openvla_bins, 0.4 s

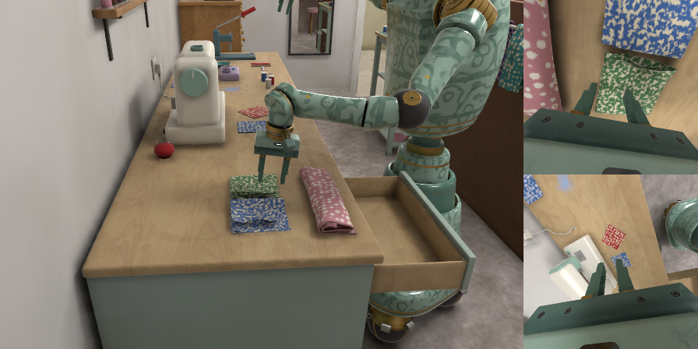R 80 -598 1552, -26 86 44, 95 31 -4, 20. L 26 8 1127, -12 88 45, -99 -10 -7, 48. Base. Camera 686, 0 -89 -46

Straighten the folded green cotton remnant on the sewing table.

128 128 128 128 128 128 46 128 139 134 128 128 128 111 128 128 128
